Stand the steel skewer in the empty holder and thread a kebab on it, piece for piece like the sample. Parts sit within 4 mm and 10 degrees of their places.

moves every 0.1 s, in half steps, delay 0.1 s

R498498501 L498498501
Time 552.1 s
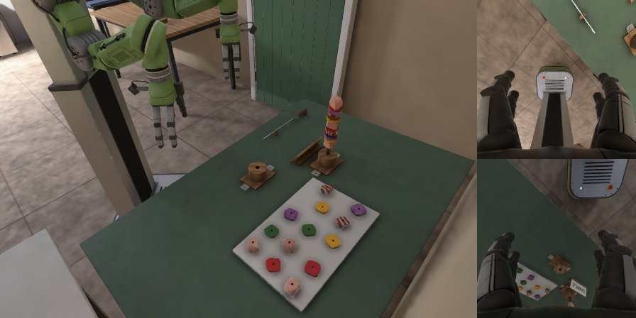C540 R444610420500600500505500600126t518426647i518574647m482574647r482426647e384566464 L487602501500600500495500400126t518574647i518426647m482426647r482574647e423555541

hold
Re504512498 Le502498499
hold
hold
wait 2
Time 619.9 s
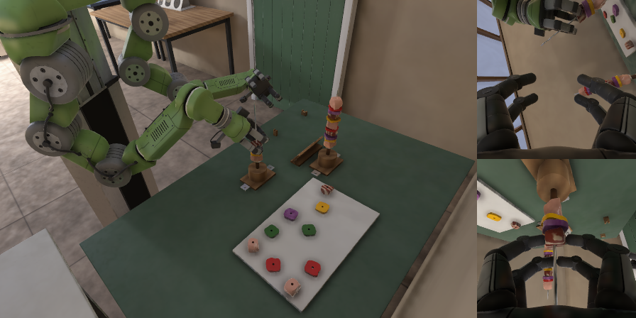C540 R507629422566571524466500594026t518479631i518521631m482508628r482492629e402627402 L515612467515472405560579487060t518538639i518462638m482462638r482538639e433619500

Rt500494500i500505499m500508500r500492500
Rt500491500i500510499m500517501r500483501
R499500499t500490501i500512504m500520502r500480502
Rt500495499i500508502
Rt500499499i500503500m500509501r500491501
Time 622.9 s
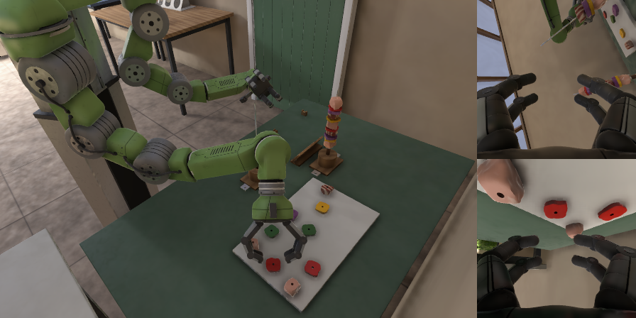C540 R508648334496571429600500495048t518468631i518532630m482531630r482469631e436618393 L515612467515472405560579487060t518538639i518462638m482462638r482538639e433619500

hold
hold
hold
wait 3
R500514500
R500528500
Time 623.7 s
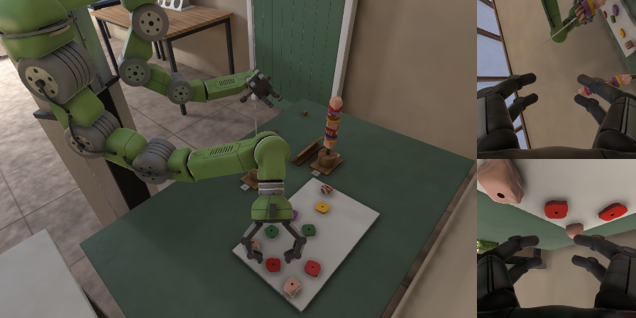C540 R508648334497571429600500496048t518468631i518532630m482531630r482469631e435618393 L515612467515472405560579487060t518538639i518462638m482462638r482538639e433619500

R499536501
R499536501
R499532501
R500526500
hold
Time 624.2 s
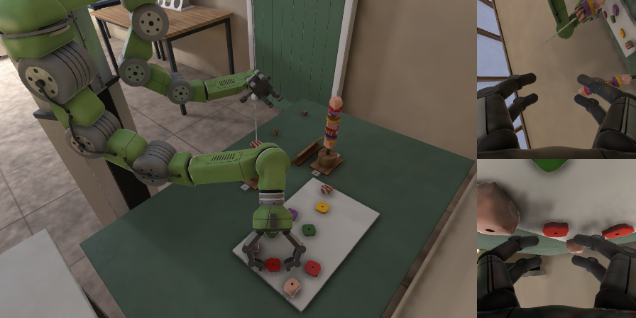C540 R508658334497571429600500496048t518468631i518532630m482531630r482469631e435620394 L515612467515472405560579487060t518538639i518462638m482462638r482538639e433619500

R497504500
hold
hold
Rt500502500i500497500m500497500r500503500
Rt500508500i500492500m500492500r500508500
Rt500511500i500488500m500488500r500512500
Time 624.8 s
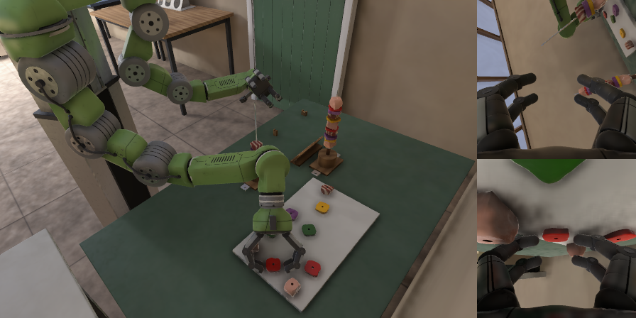C540 R508659334497571429600500496047t518469631i518531630m482531630r482469631e434621394 L515612467515472405560579487060t518538639i518462638m482462638r482538639e433619500

Rt500512500i500488500m500488500r500512500
Rt500509500i500488500m500488500r500512500
Rt500497499i500498498m500500499r500500499
Rt500499497i500494496m500499498r500501498
Rt500502496i500491494m500498496r500503496
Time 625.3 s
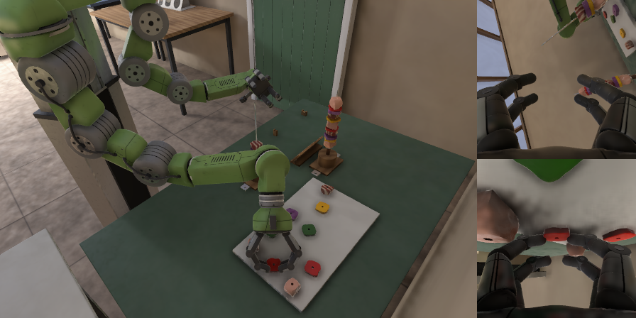C540 R508658335497571429600500496030t518477632i518523632m482516630r482484631e434621394 L515612467515472405560579487060t518538639i518462638m482462638r482538639e433619500

Rm500495497
Rt500509498i500489497m500492498r500508498
R499498501t500509498
R499486501
R498472504i500489496
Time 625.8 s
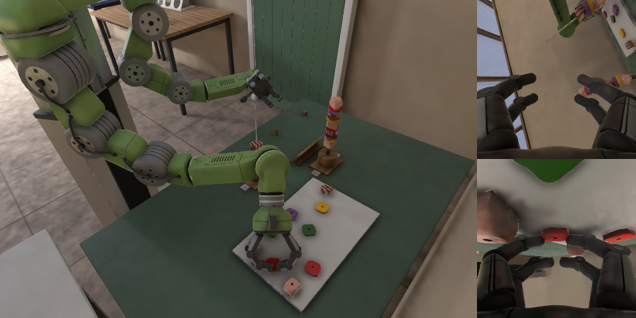C540 R508658334497571429600500496028t518477631i518521630m482511627r482489627e434621394 L515612467515472405560579487060t518538639i518462638m482462638r482538639e433619500

R498454510500496500500i500488495
R498444518500492500500t500506497i500489496m500501501r500499501
R497436527500490500500t500504498i500492497m500504502r500496502
R498432534500488500500t500505497i500491496m500503501r500497501
R498432542500484500500t500506497m500501500r500499500
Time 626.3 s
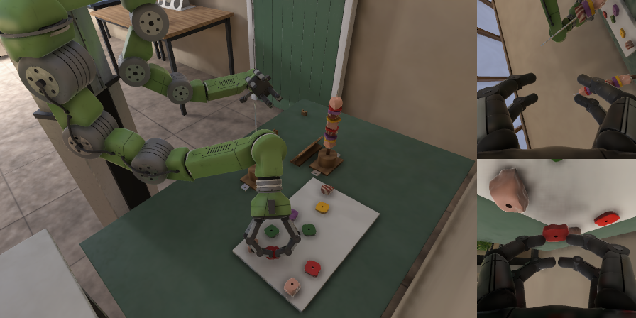C540 R508647338501571429600500501028t518477631i518521632m482510627r482490627e433619395 L515612467515472405560579487060t518538639i518462638m482462638r482538639e433619500

R498434545500482500500i500490495m500499499r500501499
R498438548500482500500t500507497i500488495m500497499r500503499
R498438551500482500500t500507496i500488494
R498442554501480501500r500502499
R498442554501480501500
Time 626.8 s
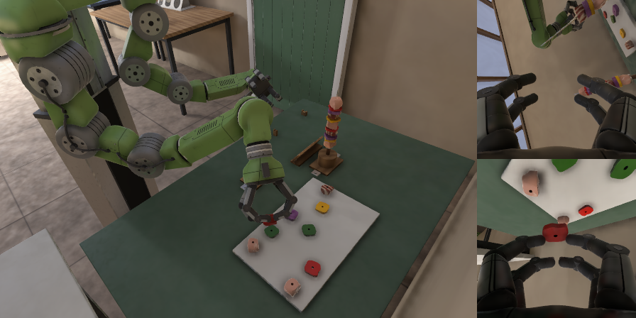C540 R508630350512571430599500517028t518477631i518521632m482510627r482490627e430617399 L515612467515472405560579486060t518538639i518462638m482462638r482538639e433619500

R498442554500480500500
R497444557500480500500
R499444558500478500500
R497446559501478501500
R497446559501478501500
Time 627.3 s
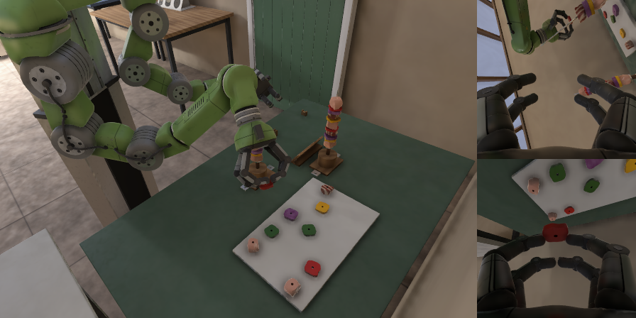C540 R508615365525571434594500535028t518477631i518521631m482509627r482491626e428614403 L515612467515472405560579486060t518538639i518462638m482462638r482538639e433619500

R497446559500480500500
R497448559500480500500
R497450562500478500500t500506498i500489495m500501501r500499501
R497452562500476500500t500507497i500488494m500501500
R497454565500476500500t500506498i500489495
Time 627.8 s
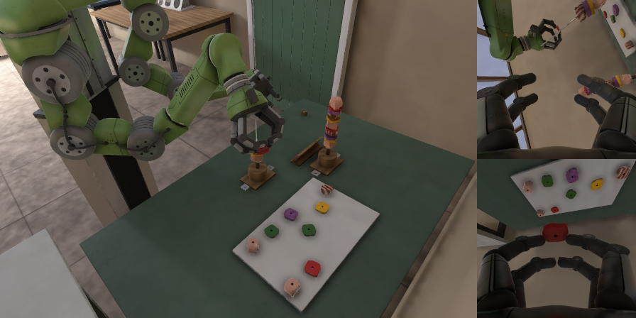C540 R508602381537571440585500553028t518477631i518521632m482509627r482491627e428609408 L515612467515472405560579486060t518538639i518462638m482462638r482538639e433619500

R497454565501478501500i500490495m500502500r500498500
R497456568503478500500t500504498i500494497m500504502r500496502
R497460568501476499500m500504502
R497462568500476500500
R497466565500478500500
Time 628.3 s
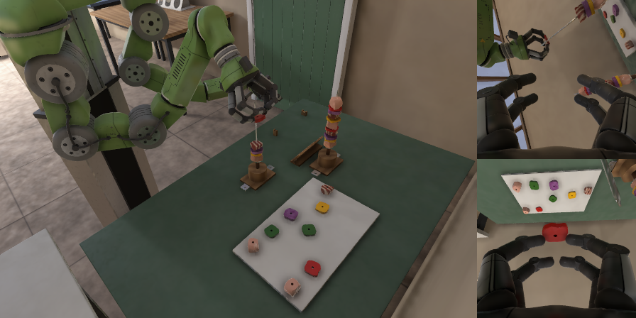C540 R508590399549571450572500570028t518477631i518521631m482513628r482488629e428603413 L515612467515472405560579486060t518538639i518462638m482462638r482538639e433619500

R497472562501480499500
R496484552500482500500
R498492542500484500500
R497502530500488500500
R498506518
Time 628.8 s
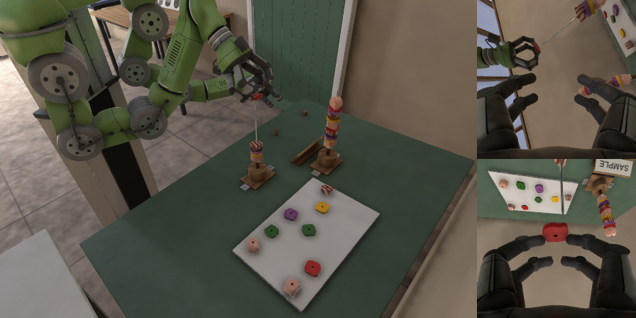C540 R508585415557571458559501581028t518477631i518521632m482514629r482487629e428600418 L515612467515472405560579486060t518538639i518462638m482462638r482538639e433619500

R497506508501498499500
hold
hold
R499498499
hold
hold
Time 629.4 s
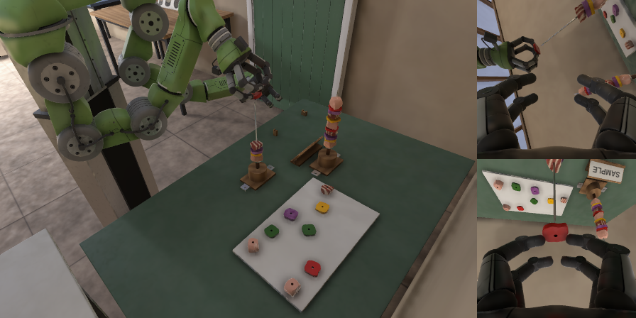C540 R508586417558571460556500583028t518477631i518521632m482514629r482487629e428600419 L515612467515472405560579487060t518538639i518462638m482462638r482538639e433619500

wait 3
R496500498
hold
hold
Rt500503499i500493496
hold
R497500497
R496510498
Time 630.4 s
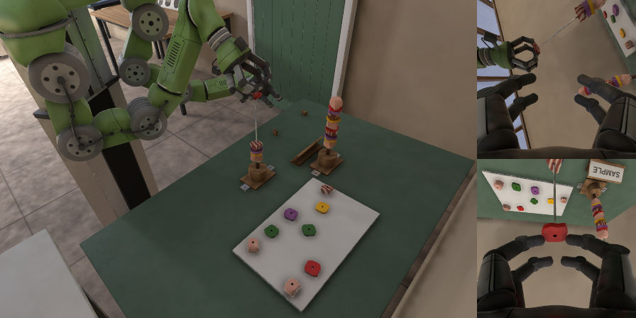C540 R508586417558571460556500583028t518476632i518520631m482514629r482487629e427601419 L515612467515472405560579487060t518538639i518462638m482462638r482538639e433619500

R496520498
R496524498
R499522499
R499528499
R499536499
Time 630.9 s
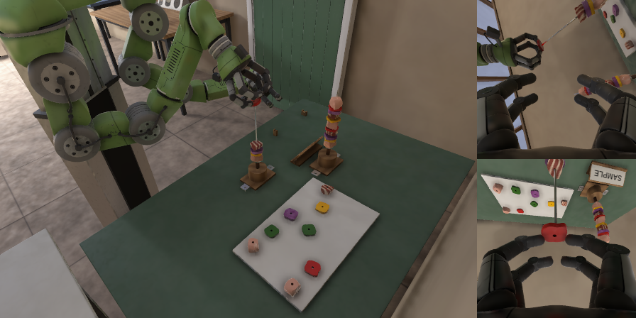C540 R508591417558571460556500583028t518476632i518520630m482514629r482487629e426604418 L515612467515472405560579487060t518538639i518462638m482462638r482538639e433619500

R496550498
R496562498
R497568500
R499570499
R499568499
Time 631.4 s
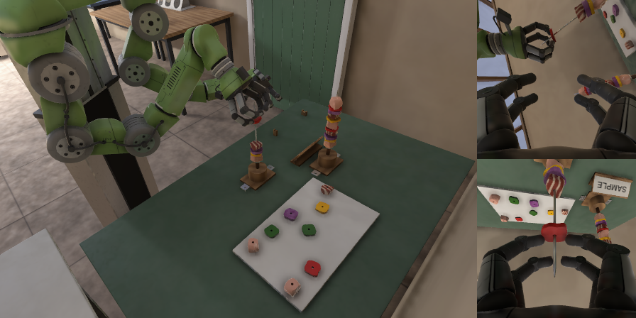C540 R508608417558571460556500583028t518476632i518520630m482514629r482487629e419613414 L515612467515472405560579487060t518538639i518462638m482462638r482538639e433619500

R497566500
R497556500
R497546500
R497534500t500505497i500495498
R497524500
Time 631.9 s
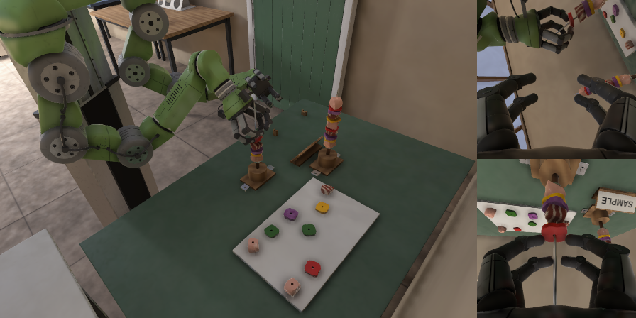C540 R508621417558571460556500583028t518476632i518520630m482514629r482487629e414618412 L515612467515472405560579487060t518538639i518462638m482462638r482538639e433619500

hold
R499502499
hold
hold
Rt500503499i500495498
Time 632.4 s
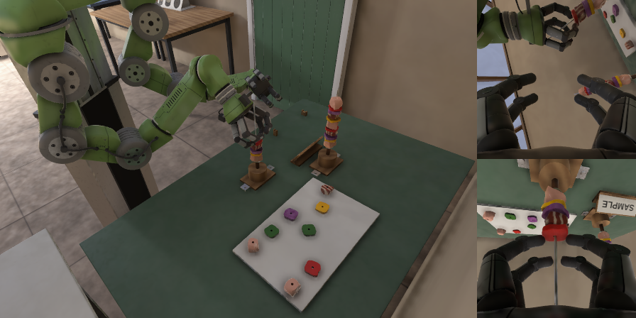C540 R508624417558571460556500583028t518477631i518521631m482514629r482487629e413620411 L515612467515472405560579487060t518538639i518462638m482462638r482538639e433619500

Rt500501500i500498500
Rt500499500i500501500
Rm500502500r500498500
Rt500498500i500503500m500503500r500497500
Rt500496500i500505500m500508501r500491501
Rt500492500i500510500m500514501r500486501
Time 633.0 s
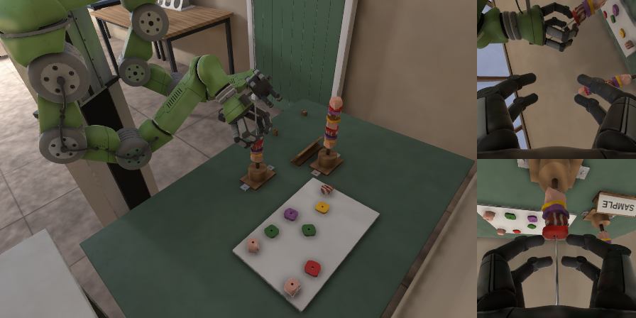C540 R508624417558571460556500583030t518476631i518522631m482515629r482485629e413620411 L515612467515472405560579487060t518538639i518462638m482462638r482538639e433619500

Rt500493499i500509500m500514501r500486501
Ri500506500m500510501r500490501
Rt500499500
R494498500500498500500
R477488502499486499500m500501500
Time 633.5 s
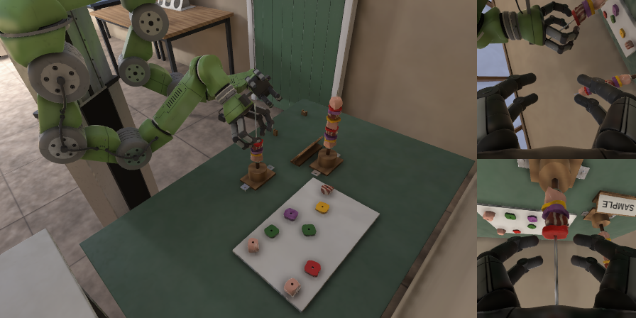C540 R508624417558571460556500583048t518468630i518532631m482530630r482470631e413620411 L515612467515472405560579487060t518538639i518462638m482462638r482538639e433619500

R457476501499474496500r500499500
R432456491497462494500
R418444472499456496500
R438442435503468506500
R472452401505486517500
